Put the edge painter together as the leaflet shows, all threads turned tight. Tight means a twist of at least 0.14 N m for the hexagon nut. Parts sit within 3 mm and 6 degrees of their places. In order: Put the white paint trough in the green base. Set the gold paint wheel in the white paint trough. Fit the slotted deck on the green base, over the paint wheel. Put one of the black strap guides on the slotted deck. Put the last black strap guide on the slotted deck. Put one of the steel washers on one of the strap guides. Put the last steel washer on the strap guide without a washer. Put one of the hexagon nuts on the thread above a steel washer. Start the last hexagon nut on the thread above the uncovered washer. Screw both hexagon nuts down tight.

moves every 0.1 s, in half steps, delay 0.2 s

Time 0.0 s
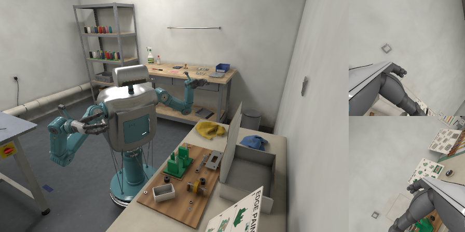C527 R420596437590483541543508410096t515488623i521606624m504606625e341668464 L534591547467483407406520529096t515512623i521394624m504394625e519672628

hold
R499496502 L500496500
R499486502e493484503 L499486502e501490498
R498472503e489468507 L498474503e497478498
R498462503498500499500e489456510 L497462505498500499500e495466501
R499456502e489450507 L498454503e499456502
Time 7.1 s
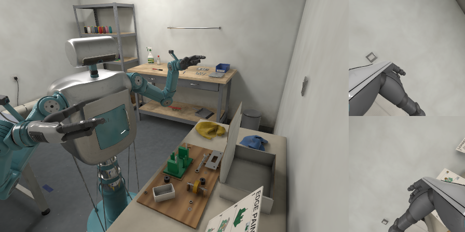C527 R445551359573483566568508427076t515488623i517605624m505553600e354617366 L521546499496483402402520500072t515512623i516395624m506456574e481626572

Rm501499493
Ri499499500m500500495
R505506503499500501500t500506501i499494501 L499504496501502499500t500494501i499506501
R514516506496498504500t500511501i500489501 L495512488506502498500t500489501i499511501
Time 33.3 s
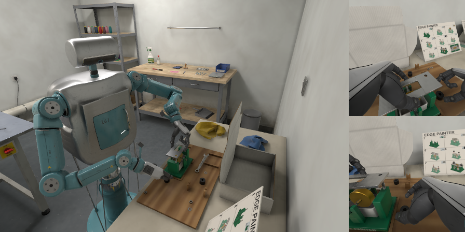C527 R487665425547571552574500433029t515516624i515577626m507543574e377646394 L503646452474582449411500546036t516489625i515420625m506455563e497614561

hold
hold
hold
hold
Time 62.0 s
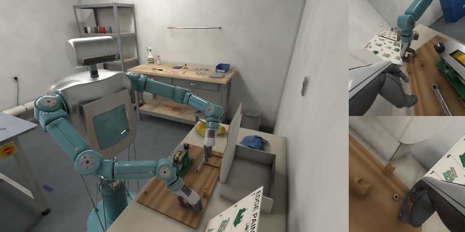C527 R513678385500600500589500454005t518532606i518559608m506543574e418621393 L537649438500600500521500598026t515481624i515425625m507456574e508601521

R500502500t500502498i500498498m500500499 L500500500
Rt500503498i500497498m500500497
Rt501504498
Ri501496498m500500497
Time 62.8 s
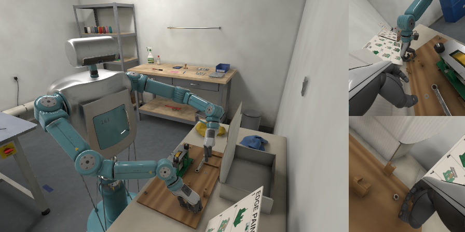C527 R513678385500600500589500454003t518533607i519558608m506544570e418621393 L537649438500600500521500598026t515481624i515425625m507456574e508601521

Lt500501500i500498500
Lt500508501i500491501
Rm500501498 Lt500518502i500480501
Lt500525500i500475499
Lt500523497i500479497
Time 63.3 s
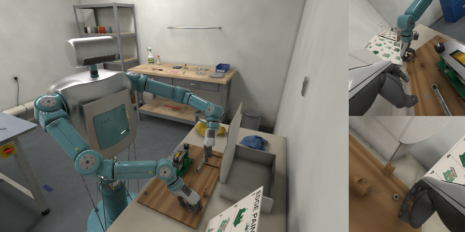C527 R513678385500600500589500454003t518533607i519558608m506544566e418621393 L537649439500600500521500598029t515483624i515422626m507456574e508601521

hold
hold
hold
hold
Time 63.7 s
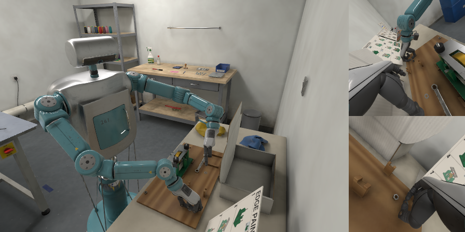C527 R513678385500600500589500454003t518533607i519558608m506545565e418621393 L537649439500600500521500598069t515510624i515396624m507456574e508601521

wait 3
R500500500 L500502500t500498501i500504501
R500494500 L500510500t500488502i500511502
R500486500 L500522500t500484501i500515500
R501472499 L500542500t500485497i500514495
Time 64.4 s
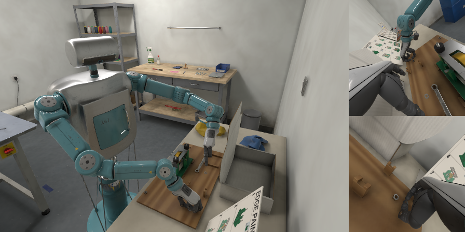C527 R513678385500600500589500454003t518533607i519558608m506545565e418621393 L537649438500600500521500598071t515512623i515395624m507456574e508601521

R498462504500498500500 L500560500t500489492i500511489e493520493
R491450529499488501500 L500570500t501488484i501511483
R484442557499480501500 L500568500t501490486i501511488
R478440581500474500500 L500550500t501489490i501511493
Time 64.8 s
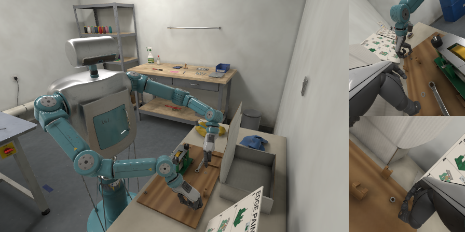C527 R513672386500600500589500455003t518533607i519558608m506545565e418620391 L537658438499600500521500598043t515494621i515415620m507456574e506604520

R476444591500472500500 L500530500t501489496i501510499
R473450596501472501500 L500514500t501491498i501506499
R473452599501472501500e504494499 L500506500t501497499i501504500
R473454599501470501500e508490503 Li500502500
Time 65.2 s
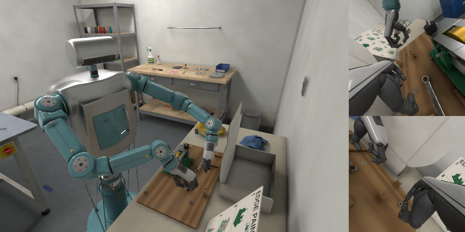C527 R509660401501600499596499471003t518533607i519558608m506545565e415620388 L537669438499600500521500598023t516480607i517428608m507456574e504609518

R475454595501472501500e514490509 Lt500501500
R476458591501474501500 Lt500498500
R478464581500476500500 Lt500499500i501503499
R485474559500482500500 Lt500499500i500500499
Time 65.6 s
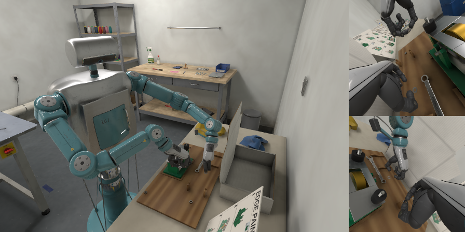C527 R503650422500600500600500491003t518533607i519558608m506545565e417619389 L537669438500600500521500598017t517477606i517432608m507456574e504609518

R491484535500490500500 Lt500499500i500499500
R495494515501496501500
R498498507501498501500 Lt500499500
hold
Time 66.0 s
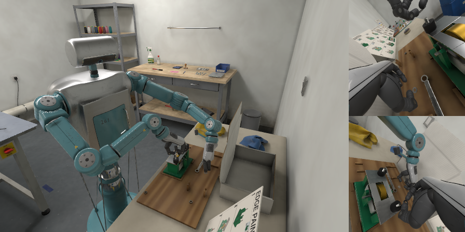C527 R500644434500600499600500504003t518533607i519558608m506545565e419618392 L537669438500600500521500598015t517475606i517433607m507456574e504609518

hold
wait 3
R500502500
R500506500
R500512500
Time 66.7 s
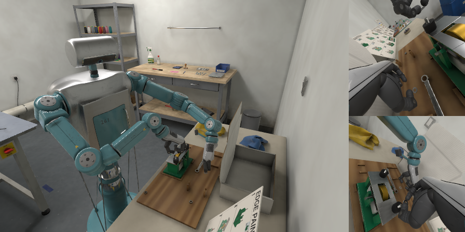C527 R499644435500600500600500505003t518533607i519558608m506545565e420618392 L537669438500600500521500598015t517474606i517432608m507456574e504609518

R501514499
R501512499
R500510500
R500510500
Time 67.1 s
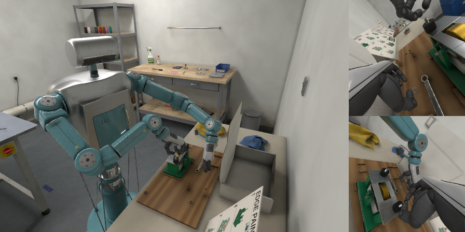C527 R499646435500600500600500505003t518533607i519558608m506545565e419619392 L537669438500600500521500598015t517474606i517432608m507456574e504609518

R500508500
R500506500
R500506500
R500506500
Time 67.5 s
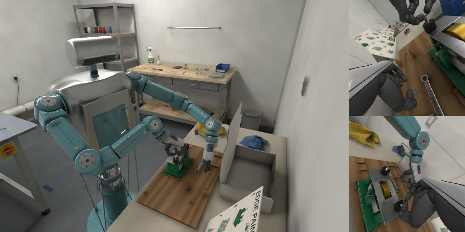C527 R499648435500600500600500505003t518533607i519558608m506545565e419620392 L537669438500600500521500598015t517474606i517432608m507456574e504609518

R500506500
R500506500
R500508500
R500508500
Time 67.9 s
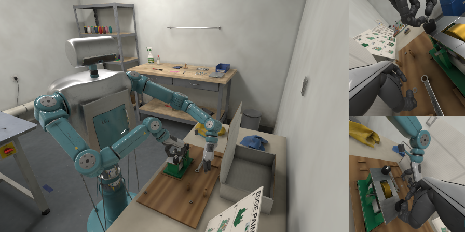C527 R499649435500600500600500505003t518533607i519558608m506545565e418620392 L537669438500600500521500598015t517474606i517432608m507456574e504609518

R500508500
R500508500
R500510500
hold
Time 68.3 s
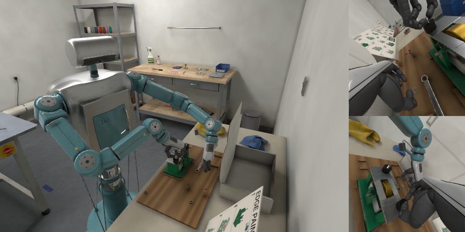C527 R499651435500600500600500505003t518533607i519558608m506545565e418621393 L537669438500600500521500598015t517474606i517432608m507456574e504609518

R500500500
hold
hold
hold
hold
